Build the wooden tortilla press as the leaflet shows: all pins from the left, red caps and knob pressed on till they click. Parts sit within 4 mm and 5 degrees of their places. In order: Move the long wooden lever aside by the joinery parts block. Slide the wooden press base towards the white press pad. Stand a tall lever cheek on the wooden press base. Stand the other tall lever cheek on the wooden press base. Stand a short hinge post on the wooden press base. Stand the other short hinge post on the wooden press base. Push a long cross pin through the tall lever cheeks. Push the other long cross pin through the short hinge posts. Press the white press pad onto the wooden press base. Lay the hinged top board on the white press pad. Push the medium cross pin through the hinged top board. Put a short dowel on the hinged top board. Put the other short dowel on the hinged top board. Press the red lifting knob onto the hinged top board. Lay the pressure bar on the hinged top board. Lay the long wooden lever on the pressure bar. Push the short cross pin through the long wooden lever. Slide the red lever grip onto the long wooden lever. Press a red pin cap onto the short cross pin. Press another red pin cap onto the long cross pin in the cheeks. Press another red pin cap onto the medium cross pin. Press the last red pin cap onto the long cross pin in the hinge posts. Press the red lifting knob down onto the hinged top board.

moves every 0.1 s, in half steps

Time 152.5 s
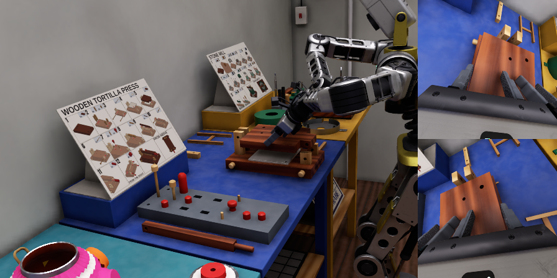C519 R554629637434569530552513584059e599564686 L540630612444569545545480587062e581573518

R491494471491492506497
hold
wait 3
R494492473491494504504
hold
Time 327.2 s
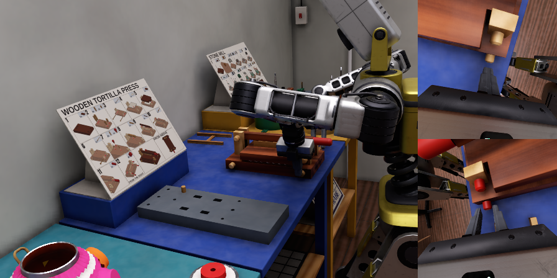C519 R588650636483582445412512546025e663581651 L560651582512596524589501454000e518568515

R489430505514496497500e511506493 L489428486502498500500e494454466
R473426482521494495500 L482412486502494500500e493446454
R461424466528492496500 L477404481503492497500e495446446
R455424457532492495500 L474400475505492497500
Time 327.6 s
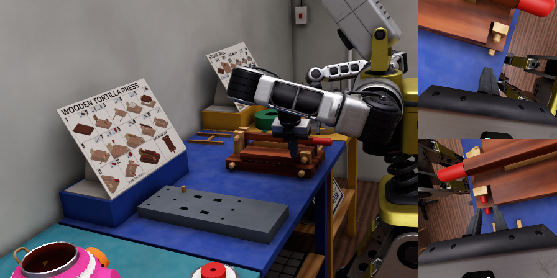C519 R582634632488591460410507544025e662581652 L556632578512596527591500458000e517557505

R453424458534492494500 L474400475505492497500
R453424456533490492500 L474400477505490497500
R453424456533490492500 L474404477505490497500
R453424458531492491500 L479422482e505472452
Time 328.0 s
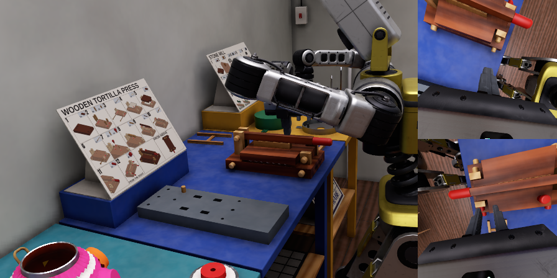C519 R572618623495599484408502538025e643577660 L550611573512594532593500465000e517550491

R455426459531492491500 L485446487502496500500e508478471
R464440467525492492500 L493474496
R476460477518494496500
R489480488508498498500 L500500502
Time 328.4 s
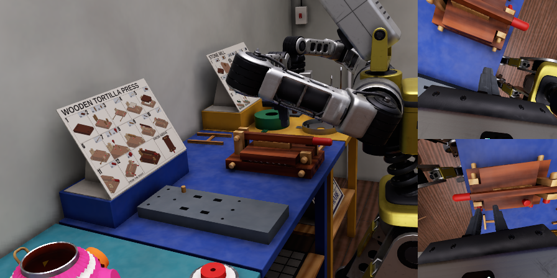C519 R565606616500600501406500534025e620568661 L549606572511594532594500466000e518547487

R497494497
L500500500
hold
hold
hold
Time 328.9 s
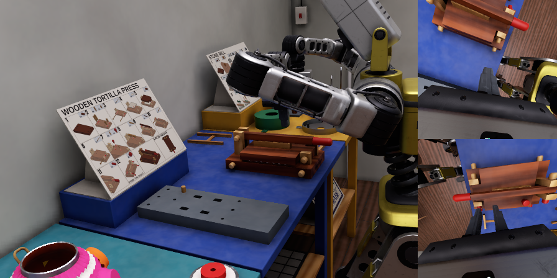C519 R565606616500600500406500534025e619568661 L549606572511594532594500466000e518547487

R500500500500500500540 L500500500500500500540
R500500500500500500540 L500500500500500500540
R500500500500500500540 L500500500500500500540
R500500500500500500535 L500500500500500500540
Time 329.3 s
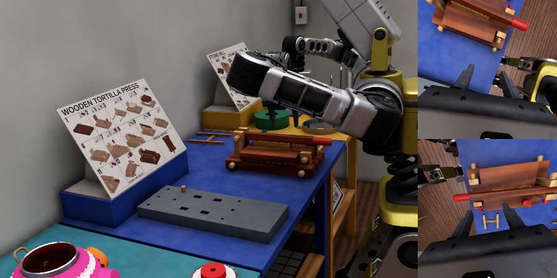C519 R565606616500600500406500534065e619568661 L549606572511594532594500466072e518547487

L500500500500500500540
L500500500500500500519
hold
hold
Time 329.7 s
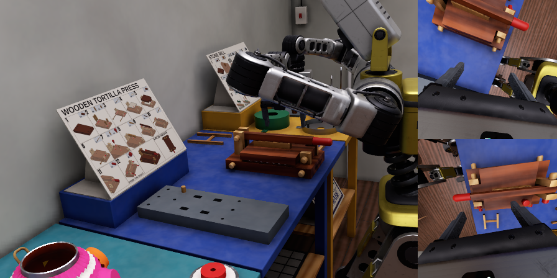C519 R565606616500600500406500534100e619568661 L549606572511594532594500466100e518547487

hold
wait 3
R483510516500502500460
R465522535500504500460e498502500
R447534556500506500462
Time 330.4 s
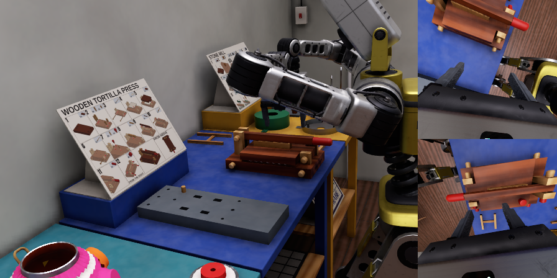C519 R561608620501600500407500536064e618568661 L549606572511594532594500466100e518547487

R436538567500508502500
R431542572500508500500
R429544574500508500500
R431548572500508502500
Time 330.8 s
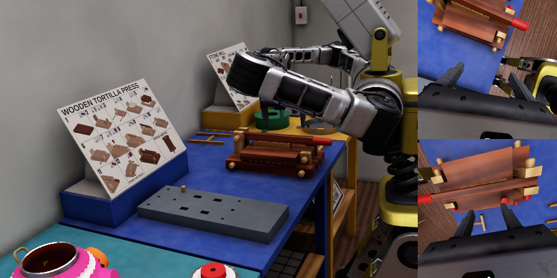C519 R547617635501600500409501541058e613571661 L549606572511594532594500466100e518547487

R436552567500508502500
R455550545
R477544524500502502500e489508498
R492526508 L500500500
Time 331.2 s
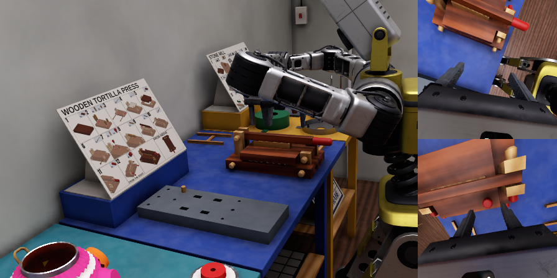C519 R537628645500600499410501545058e608574660 L549606572511594532594500466100e518547487

hold
hold
R500500500
hold
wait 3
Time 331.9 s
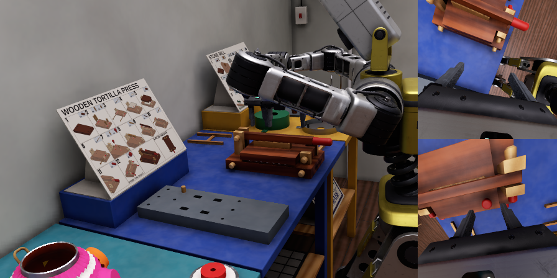C519 R537628645500600500410500544058e608574660 L549606572511594532594500466100e518547487

R501518498502502500500
R501536498
R501546498
R502548500
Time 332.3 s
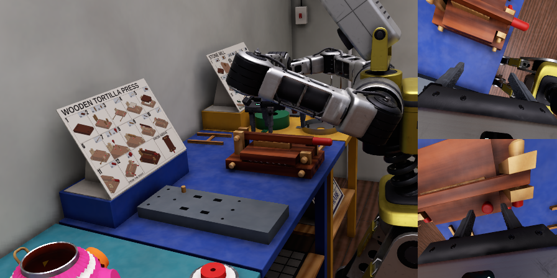C519 R537636645500600500411500545058e607576660 L549606572511594532594500466100e518547487

R500540500
R500526500
R500512498
R500504500
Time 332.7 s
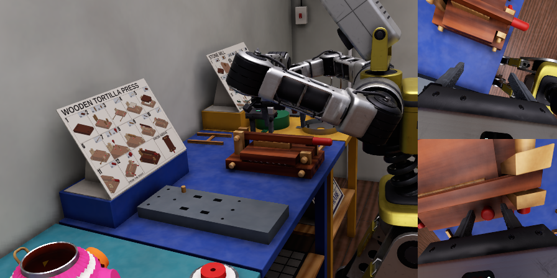C519 R537641645500600500411500545058e607578660 L549606572511594532594500466100e518547487

hold
hold
R500500500500500500460
R500500500500500500460
R500500500500500500460
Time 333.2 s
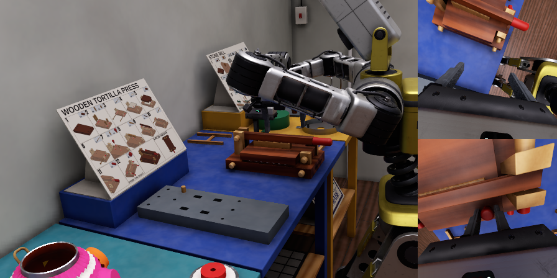C519 R537641645500600500411500545026e607578660 L549606572511594532594500466100e518547487

R500500500500500500490
R500500500500500500490
R500500500500500500490
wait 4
R502500501
R505500503
R507500504
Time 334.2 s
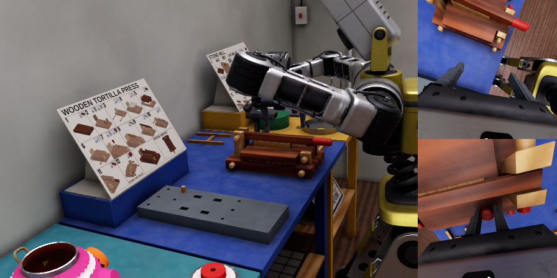C519 R538641645500600500411500545026e607578660 L549606572511594532594500466100e518547487

hold
hold
hold
R500500500500500500531
hold
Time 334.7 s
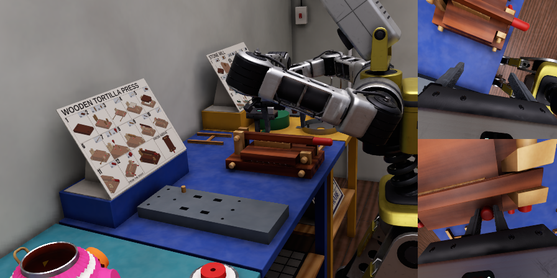C519 R538641645500600500411500545034e608578660 L549606572511594532594500466100e518547487

hold
hold
hold
R500486500
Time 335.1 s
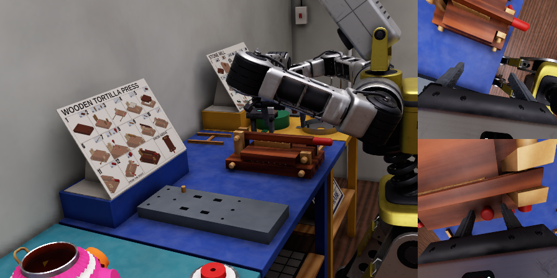C519 R538641645500600500411500545057e608578661 L549606572511594532594500466100e518547487

R500470500
R500464498
R501462496
R505448488
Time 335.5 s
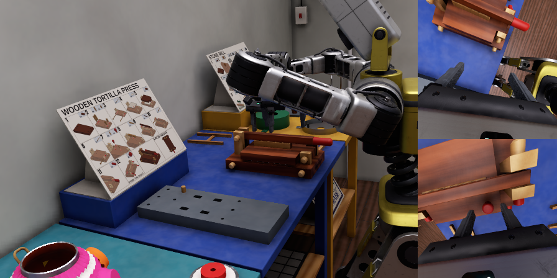C519 R538633645500600500411500545057e608576661 L549606572511594532594500466100e518547487

R511434477500498500500e504472499
R520428454500492500500
R530426435500490500500
R534428426500490498500
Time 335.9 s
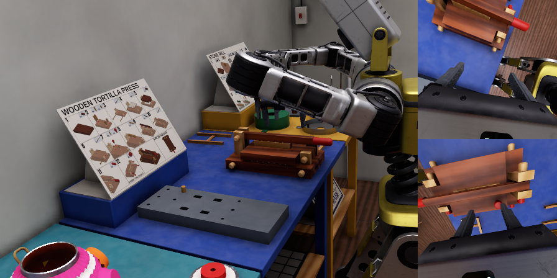C519 R543617634499600501409499541057e610571660 L549606572511594532594500466100e518547487

R534430428500490498500
R527444440500490498500
R519462459500492500500
R510482479
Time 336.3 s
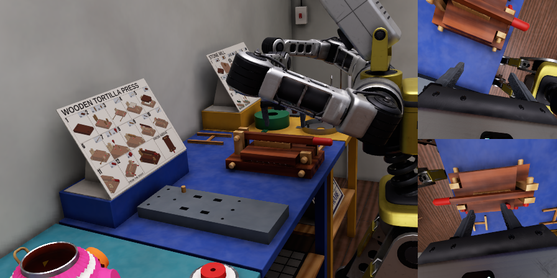C519 R549606623499600501406499535057e609566660 L549606572511594532594500466100e518547487

hold
hold
hold
hold
R500500500500500498540
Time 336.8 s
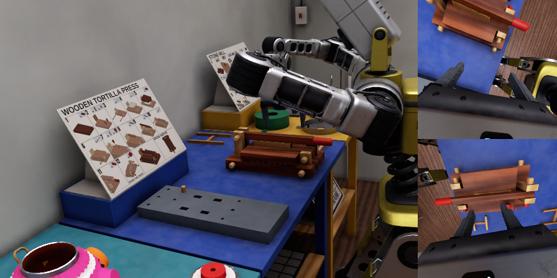C519 R549606623500600501406499535057e609566660 L549606572511594532594500466100e518547487

R500500500500500498540
R500500500500500500540
R500500500500500500511
hold
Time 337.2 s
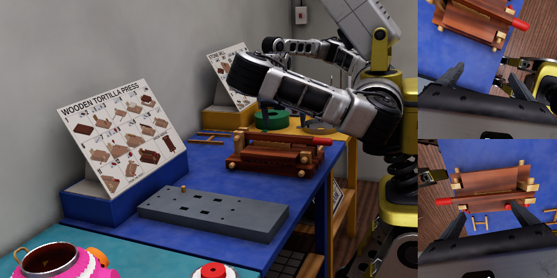C519 R549606623500600501406500535100e608566660 L549606572511594532594500466100e518547487

hold
hold
hold
hold
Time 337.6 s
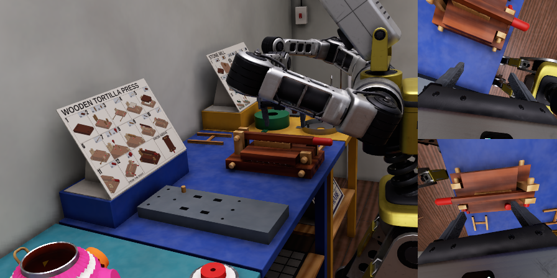C519 R549606623500600501406500535100e608566660 L549606572511594532594500466100e518547487

hold
hold
hold
hold
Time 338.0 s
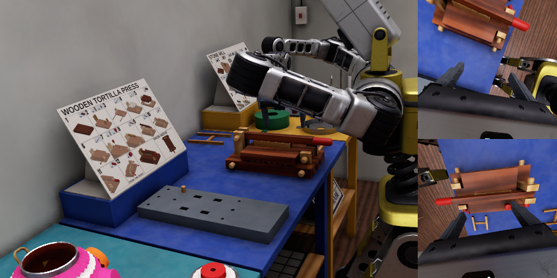C519 R549606623500600501406500535100e608566660 L549606572511594532594500466100e518547487

done
